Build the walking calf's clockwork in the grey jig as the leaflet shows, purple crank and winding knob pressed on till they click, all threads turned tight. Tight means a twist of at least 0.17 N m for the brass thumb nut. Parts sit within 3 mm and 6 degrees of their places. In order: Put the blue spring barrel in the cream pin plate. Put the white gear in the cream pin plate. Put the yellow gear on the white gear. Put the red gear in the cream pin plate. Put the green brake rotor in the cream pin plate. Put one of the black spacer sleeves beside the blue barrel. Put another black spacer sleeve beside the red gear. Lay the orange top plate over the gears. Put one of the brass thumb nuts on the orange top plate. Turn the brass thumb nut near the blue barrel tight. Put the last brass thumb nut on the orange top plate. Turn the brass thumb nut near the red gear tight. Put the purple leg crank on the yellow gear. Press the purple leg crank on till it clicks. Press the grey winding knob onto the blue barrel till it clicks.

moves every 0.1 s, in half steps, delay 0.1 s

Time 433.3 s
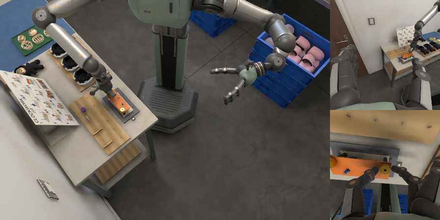C565 R415824428500600501410500543029t500475645i523602629m500522647r477600631e364710461 L556727384408525470471510595126t500576645i523426647m500426647r477426647e631738477

R498498502498394500500
R498500502498392498500
R498500504500394500500
R498500504500394500500t500501500e508480486
R500498502500420500500t500505500m500496500
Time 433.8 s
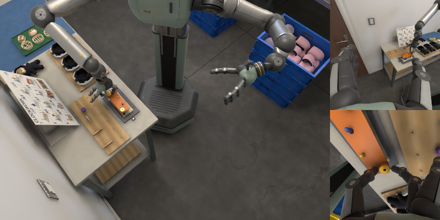C565 R415824428500600500410501457030t500475645i523602629m500522647r477602629e365707460 L556727384408525470471510595126t500576645i523426647m500426647r477426647e631738477

R500498502500462500500t500506500m500495500
Rt500506500
Rt500505500m500495500
Rt500503499m500495499
Rt500508497i500495504m500488496r500496504
R498500502500528500500t500512495i500494505m500481492r500494505
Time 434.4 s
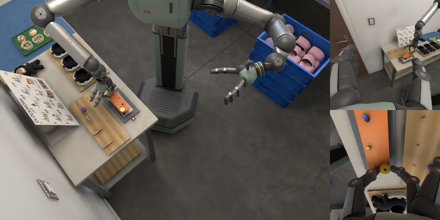C565 R415823428500600501425501434021t500480646i523602629m500519647r477602629e366705458 L556727384408525470471510595126t500576645i523426647m500426647r477426647e631738477

R498500502500572500500t500513495i500494505m500481492r500494505
R500498502500600500500t500514495i500494505m500480492r500494505
R500498502500606500500i500494505m500481492r500494505
R500498502500606500500i500493505r500493505e496510506
R500498500500608500500i500493504
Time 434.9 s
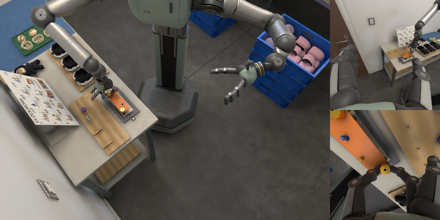C565 R415824428500600501400500492018t500481645i523594636m500517646r477595636e364708460 L556727384408525470471510595126t500576645i523426647m500426647r477426647e631738477

R500498500500608500500
R500498502500608500500i500495503r500496502
R498498502500608500500i500493504r500495503
R498500502500608500500e496508506
R500498502500608500500r500495503
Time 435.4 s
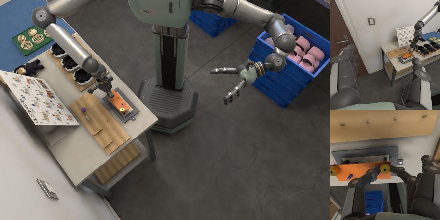C565 R415824428501600501449500586018t500482645i523584643m500517646r477586641e363713463 L556727384408525470471510595126t500576645i523426647m500426647r477426647e631738477

R500498502500608500500
R500498502500606500500i500498501r500498501
R498498502500608500500
R498498502500608500500e500510504
R500498502500606500500i500498500r500499500
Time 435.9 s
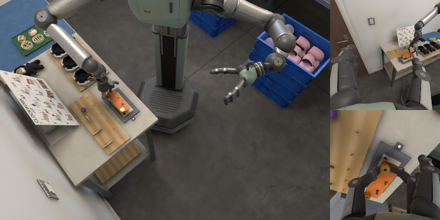C565 R415824428501600500537500593018t500482645i523580644m500517646r477582644e362716465 L556727384408525470471510595126t500576645i523426647m500426647r477426647e631738477

R500498502500606500500
R500498502500608500500
R500498502500608500500i500499500r500497501e500508502
R500498502500608500500t500513495m500482493
R500498502500580500500t500506498m500491497r500499500
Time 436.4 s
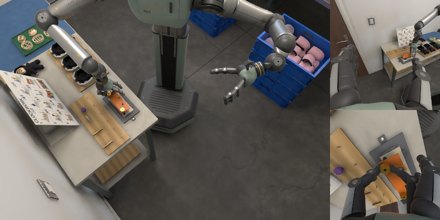C565 R415824428500600500598500519018t500482645i523578645m500517646r477581644e362719466 L556727384408525470471510595126t500576645i523426647m500426647r477426647e631738477

R500498502500536498500t500499500i500501500m500499500r500502499
Rm500501500
R500498504500500500500
Rt500500499m500501500
R500500502t500498500i500501499m500501500r500502499
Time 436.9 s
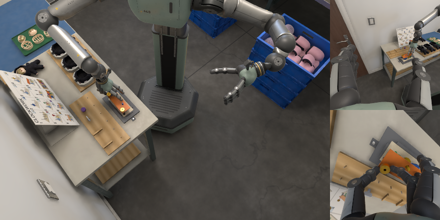C565 R416823428500600500598500483022t500479645i523578645m500519647r477581644e362720467 L556727384408525470471510595126t500576645i523426647m500426647r477426647e631738477

Rt500496500m500504500
Rt500496500m500503500
Ri500504498r500503499
R500498502500486500500t500499500i500513493r500510494
R500498502500446500500i500514492r500513492
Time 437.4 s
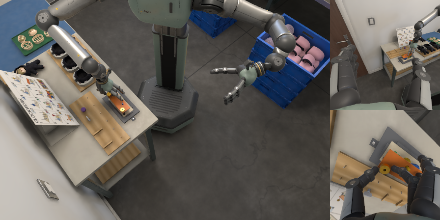C565 R416824428500600500599500487029t500475645i523583642m500522647r477586641e362720467 L556727384408525470471510595126t500576645i523426647m500426647r477426647e631738477

R498498502500410500500i500516490r500513491e502488492
R498500502498396500500i500512492r500511492
R498498502498394500500i500509494r500508494
R498498504500392500500e502486492
R500498502500394500500i500502498r500502498
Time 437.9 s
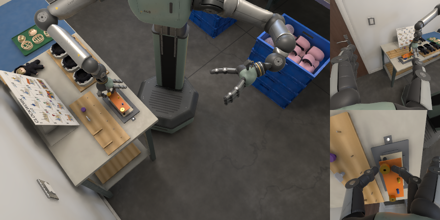C565 R415823428500600500570500571029t500475645i523601631m500522647r477602630e362717465 L556727384408525470471510595126t500576645i523426647m500426647r477426647e631738477

R500500502500392500500
R498500502500390500500r500501499e502488492
R498500502498394500500i500503497r500503497
R500498502498394500500e504484490
R498498502500392500500
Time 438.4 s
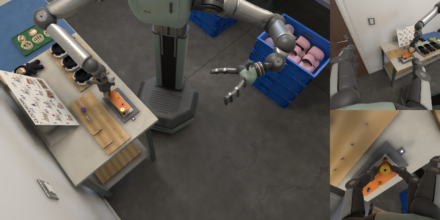C565 R415824428500600500487500599029t500475645i523600631m500522647r477600631e363714464 L556727384408525470471510595126t500576645i523426647m500426647r477426647e631738477

R498498502500392500500
R498500504500394500500
R500500502500392500500e502482490
R500498502498392498500
R500498502500394500500
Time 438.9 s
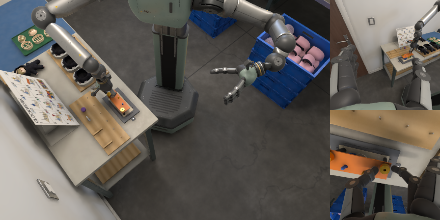C565 R415824428501600500405501533029t500475645i523600631m500522647r477600631e364709461 L556727384408525470471510595126t500576645i523426647m500426647r477426647e631738477

R498500502500392500500
R498498502498392500500e506482490
R498498504498392500500
R500498502500406500500t500503500i500502498m500497500r500502498
R500500502500446500500t500506500m500495500
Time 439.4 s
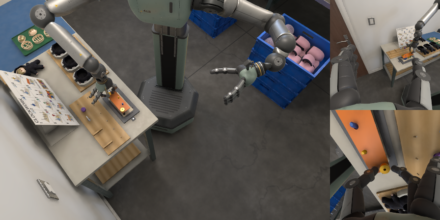C565 R415823428500600500420501440028t500476645i523600631m500522647r477600631e365705459 L556727384408525470471510595126t500576645i523426647m500426647r477426647e631737478

R498500502500482500500m500495500
R498500504500498500500t500506500m500494500
Rt500503499m500495498
Rt500507497i500500499m500488495r500500499
R498498502500514500500t500512495i500497503m500481492r500497502
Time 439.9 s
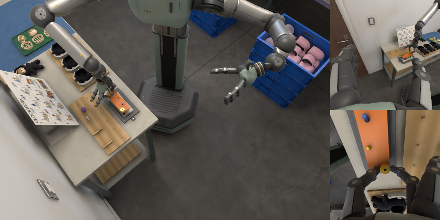C565 R415824428500600500425501434020t500480645i523599632m500518647r477599632e365705458 L556727384408525470471510595126t500576645i523426647m500426647r477426647e631737477

R498498502500554500500t500513495i500494504m500481492r500494504
R500498502500590500500t500513495i500494504m500480492r500495504e496512506
R500498502500604500500i500494504m500481492r500497502
R500498502500606500500i500493504r500499501
R500498502500608500500i500493504e494512508
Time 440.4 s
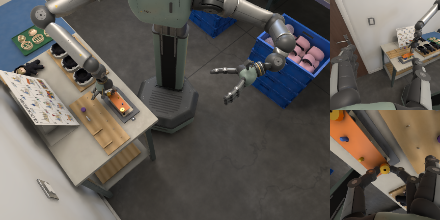C565 R415824428500600501400500494018t500481645i523591638m500517646r477590639e364708460 L556727384408525470471510595126t500576645i523426647m500426647r477426647e631738477

R498498502500610500500i500493504r500498501
R498498500500606500500i500493504r500499501
R500498502500606500500i500493504r500499501e496508506
R500498502500608500500r500498501
R500498502500608500500r500499500
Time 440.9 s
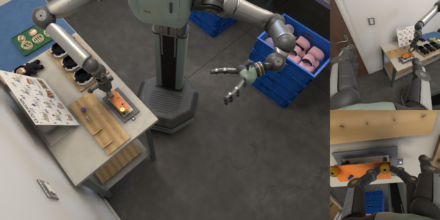C565 R415824428500600500450500587018t500481645i523580644m500517646r477588641e363712463 L556727384408525470471511595126t500576645i523426647m500426647r477426647e631738477

R498498502500610500500
R498498502500606500500
R498498502500606500500e500510504
R498498502500606500500
R500498502500608500500
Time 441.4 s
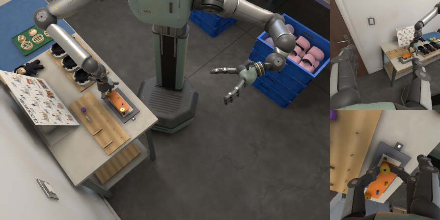C565 R415824428500600500547500588018t500481645i523579645m500517646r477583644e362716465 L556727384408525470471510595126t500576645i523426647m500426647r477426647e631738477

R500498502500610500500
R498498502500608500500e500506502
R498498502500606500500
R500498502500606500500
R500498502500594500500t500508497m500487495r500504498
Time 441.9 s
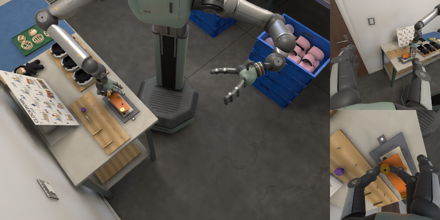C565 R415824428500600500600500507018t500481645i523579645m500517646r477583644e362719466 L556727384408525470471510595126t500576645i523426647m500426647r477426647e631738477

R498498502500556500500t500502499m500497499r500501499
Rt500499500m500501500r500499500
Rr500499501
Rt500499500m500501500r500497502
Rt500499500
Rt500496500i500504498m500504500r500503498
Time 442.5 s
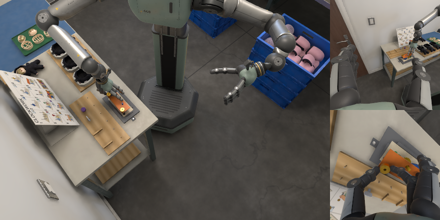C565 R415824428500600500598500483022t500479645i523579645m500519647r477583643e362720467 L556727384408525470471510595126t500576645i523426647m500426647r477426647e631738477

Rm500503500r500505497
Ri500506497r500507496
R500500504500498500500t500499500i500513492r500511493
R500500504500464500500i500513491r500511492
R500498502500422500500i500513491r500508494e500486492
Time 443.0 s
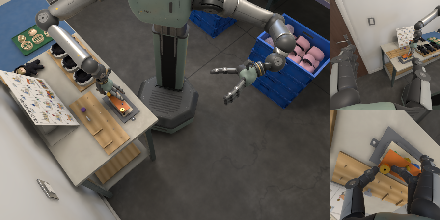C565 R415824428500600500599500483029t500476645i523586641m500522647r477589640e362720467 L556727384408525470471510595126t500576645i523426647m500426647r477426647e631738477

R500498502500398500500i500510492r500504497
R498498500498394500500i500508494r500504497
R498500502498390500500r500504497
R498498502500392500500r500504496e502488492
R500500502500394500500r500504496
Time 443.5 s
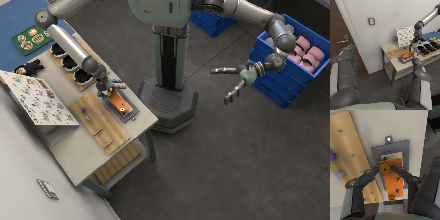C565 R415824428500600500568500573029t500476645i523602629m500522647r477598634e362717465 L556727384408525470471510595126t500576645i523426647m500426647r477426647e631738477

R500500502500394500500e502484490
R500498502500394500500r500506495
R498498502500392500500
R498500504500390500500
R498498502498392500500e504486492
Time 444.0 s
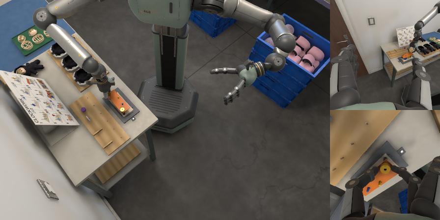C565 R415824428500600501475499597029t500476645i523602629m500522647r477601631e363713463 L556727384408525470471510595126t500576645i523426647m500426647r477426647e631738477

R500498502498394498500
R500498502500394500500
R498500502500392500500e506484488
R498500502500394500500
R500498502498394500500
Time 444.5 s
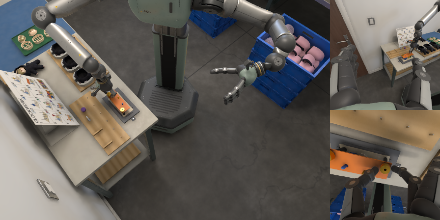C565 R415824428500600501405500531029t500476645i523602629m500522647r477603629e364709461 L556727384408525470471510595126t500576645i523426647m500426647r477426647e631738477

R500498504498392500500
R498498504500392500500e508484488
R500498502500394500500t500501500m500499500
R498500502500430500500t500505500m500495500
R500500502500472500500
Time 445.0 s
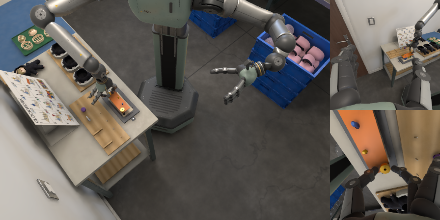C565 R415823428500600500417500444029t500476645i523602629m500522647r477603629e365706459 L556727384408525470471510595126t500576645i523426647m500426647r477426647e631738477

Rt500505500m500495500
Rt500505500m500499500
Rt500504499m500493498r500499501
R498500502500504500500t500508497i500497503m500485494r500496503
R498500502500536500500t500512495i500493506m500478491r500493506
R498498502500578500500i500492506m500480491r500494505e498508504
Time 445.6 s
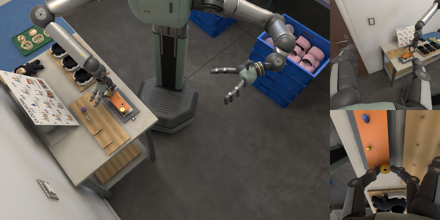C565 R415824428500600500422500438019t500481645i523601631m500518647r477600631e365706459 L556727384408525470471510595126t500576645i523426647m500426647r477426647e631738477

R500498504500602498500t500513495i500493506m500480492r500494505
R500498502500606500500i500494505r500494505
R498498502500608500500i500493504r500493505
R498498502500610500500e498512506
R500498502500606500500
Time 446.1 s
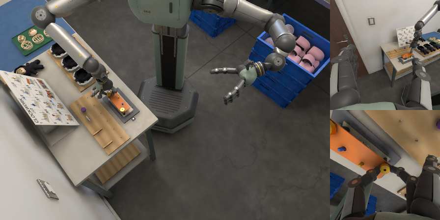C565 R415824428501600500402501517018t500481645i523591638m500517646r477592638e364709461 L556727384408525470471510595126t500576645i523426647m500426647r477426647e631738477

R500498502500608500500i500502499r500497502
R498498502500608500500
R498498502500608500500e500512504
R498498502500608500500
R500498502500606500500
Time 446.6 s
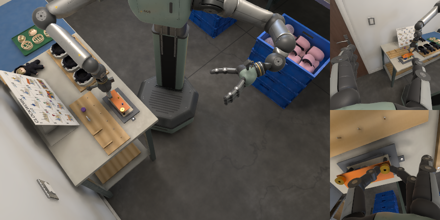C565 R415824428500600500471500596018t500481645i523588641m500517646r477587641e363714464 L556727384408525470471510595126t500576645i523426647m500426647r477426647e631738477

R500498502500608500500
R498498502500608500500e500512504
R498498502500608500500
R500498502500608500500
R500498502500610500500e500506502
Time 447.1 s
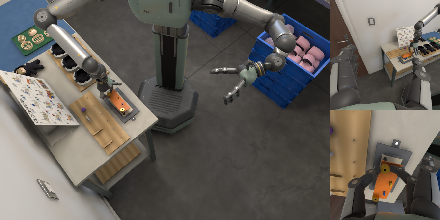C565 R415824428500600500557500582018t500481645i523588640m500517646r477587641e362717465 L556727384408525470471510595126t500576645i523426647m500426647r477426647e631738477

R500498502500608500500
R500498502500606500500
R498498502500604500500t500511496m500483494
R498498502500572500500t500505499m500493498
R500498502500528500500t500499500m500499500
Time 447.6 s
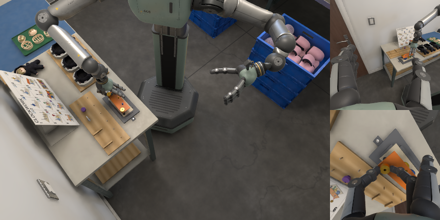C565 R415824428500600500599500489019t500481645i523588640m500517647r477587641e362720467 L556727384408525470471510595126t500576645i523426647m500426647r477426647e631738477

Rm500500499
R500498502t500499500m500501500
hold
Rt500498500m500502500
Rt500496499m500503499
Rt500496499
Rt500498500i500505497m500503500r500505497
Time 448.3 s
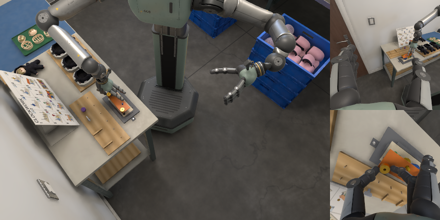C565 R415824428500600501599500483026t500477645i523588640m500520646r477587641e362720467 L556727384408525470471510595126t500576645i523426647m500426647r477426647e631738477

R498500502500480498500i500506496r500508494
R498500502500438498500i500511491r500508494e500490496
R498498502498406500500i500509493r500508494
R500498502498394500500i500508493r500509493
R500500504500394500500i500505495e502490492
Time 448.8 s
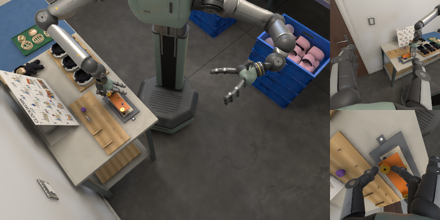C565 R415823428501600500591499542030t500476645i523599632m500523647r477598633e362718466 L556727384408525470471510595126t500576645i523426647m500426647r477426647e631738477

R500500502500392500500
R500498502498392500500r500502498e504486490
R498500502498394500500i500502499
R498500502498392500500i500501500
R500500502500392500500r500502498e504488490
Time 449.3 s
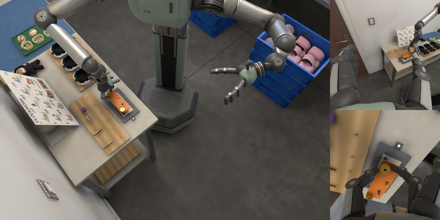C565 R415824428500600500523500597030t500476645i523603629m500523647r477601631e362715465 L556727384408525470471510595126t500576645i523426647m500426647r477426647e631738477

R500498502500392500500
R498498502500392500500r500503497
R498498502498394500500e506486490
R498500502498394500500
R500500504500394500500
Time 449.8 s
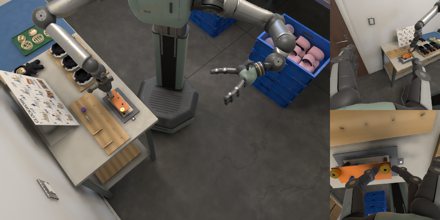C565 R415824428500600500430500571030t500476645i523602629m500523647r477600631e363712463 L556727384408525470471510595126t500576645i523426647m500426647r477426647e631738477

R500498504500394500500e504484490
R500498502500392500500
R498498502500392500500
R498500502500392500500e506482488
R500500502498392500500
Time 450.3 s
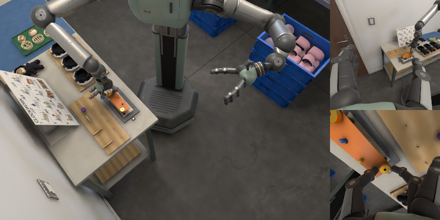C565 R415824428500600501405501469030t500476645i523602629m500523647r477600631e365707459 L556727384408525470471510595126t500576645i523426647m500426647r477426647e631738477

R500500502498414500500t500504500m500497500r500502498
R498498504500454500500t500505500m500495500
R498498502t500506500
Rt500506500m500495500
Rt500502499m500498499
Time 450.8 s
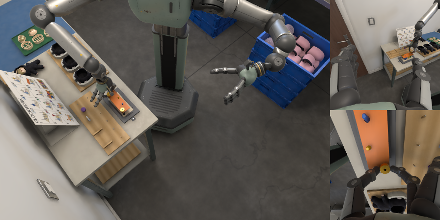C565 R415824428500600500425500434022t500479645i523602629m500519647r477600632e365705458 L556727384408525470471510595126t500576645i523426647m500426647r477426647e631738477

Rt500506498i500499501m500490497r500501499
R498500502500520500500t500511495i500495504m500483493r500498502
R500500502500562500500t500513495i500492506m500480492r500495504
R500498502500594498500t500514495r500494505
R498498502500606498500t500513495i500494505r500494505e496510508
R498498502500608500500i500493504r500494504
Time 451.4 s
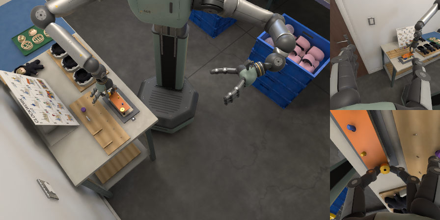C565 R415824428501600500402501479018t500481645i523595635m500517646r477594636e364708460 L556727384408525470471510595126t500576645i523426647m500426647r477426647e631738477

R500498502500608500500i500493504
R500498502500608500500i500493504
R498498500500608500500i500493504
R500498502500608500500
R500498502500606500500i500493504e500508502
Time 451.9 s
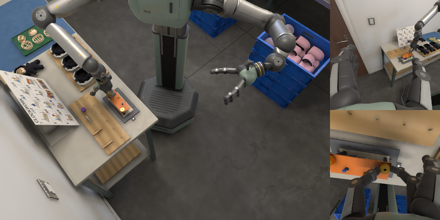C565 R415824428501600500430500572018t500481645i523585642m500517646r477585643e363713463 L556727384408525470471510595126t500576645i523426647m500426647r477426647e631738477

R498498502500606500500i500494503
R498498500500608500500
R498498502500608500500
R500498502500608500500
R500498502500608500500e500508502
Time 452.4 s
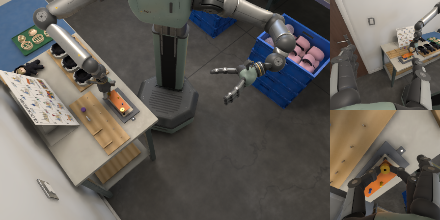C565 R415824428500600500513500599018t500481645i523578645m500517646r477585643e363715464 L556727384408525470471510595126t500576645i523426647m500426647r477426647e631738477

R500498502500606500500
R500498502500606500500
R498498502500610498500
R498498502500608498500e498510508
R498498502500606500500
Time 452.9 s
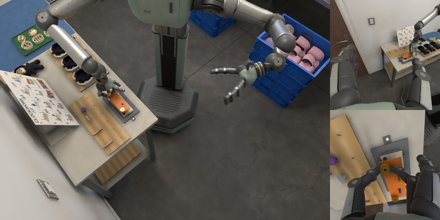C565 R415824428501600500595499533018t500481645i523578645m500517646r477585643e362719467 L556727384408525470471510595126t500576645i523426647m500426647r477426647e631738477

R500498502500588500500t500507498m500489497r500502499
R500498500500548500500t500501500m500499500r500501500
Rt500499500m500501500
R500498502
Rt500499499m500500499r500499500
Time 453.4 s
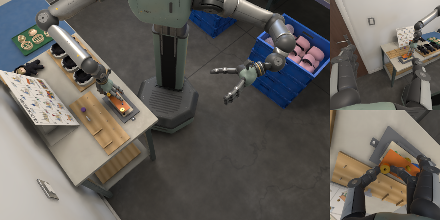C565 R415824428500600500598500482021t500480645i523578645m500519647r477585643e362720467 L556727384408525470471510595126t500576645i523426647m500426647r477426647e631738477

Rm500501500r500499501
Rt500497500i500504498m500503500r500502499
R500498502500496500500t500496500m500503500r500501500
R500498502500460500500t500497500i500504498r500503498
R500500502500418500500i500512493r500509494e502488490
R498500502500396500500i500514492r500512492
